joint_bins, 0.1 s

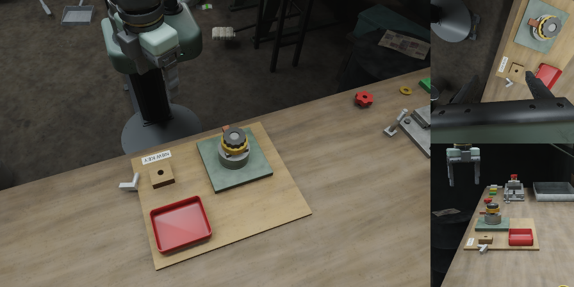R joints -4 18 -6 88 2 75 63, 546 -6 228, -1 0 -100, 91 41 -1, 84. Torso joints 451. Camera 995 -40 622, -56 18 -81, 33 94 -2

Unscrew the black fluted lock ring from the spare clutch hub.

121 133 124 125 129 125 161 181 128
